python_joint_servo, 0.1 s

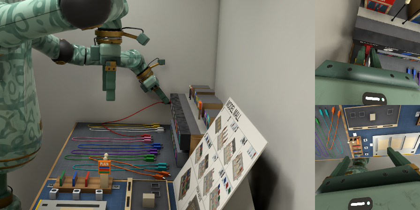R joints 114 49 -98 133 -108 104 -131, 325 -177 299, 0 0 -100, 0 -100 0, 110. L joints 48 54 -41 60 88 -54 -2, 617 504 119, 64 -9 -77, -15 -99 -1, 16. Torso joints 415. Base. Camera 223 -1349 539, 19 96 -23, 98 -18 3
right.servo_j([1.994, 0.857, -1.715, 2.317, -1.887, 1.823, -2.281])
right.gripper.move(0.110)
left.servo_j([0.845, 0.935, -0.722, 1.055, 1.539, -0.945, -0.041])
left.gripper.move(0.016)
torso.move(0.415)
base.move(0.000, 0.000, 0.000)

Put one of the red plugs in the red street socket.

right.servo_j([1.994, 0.857, -1.715, 2.318, -1.886, 1.824, -2.279])
left.servo_j([0.837, 0.939, -0.718, 1.061, 1.545, -0.938, -0.046])
left.gripper.move(0.022)
base.move(0.000, 0.000, -0.001)
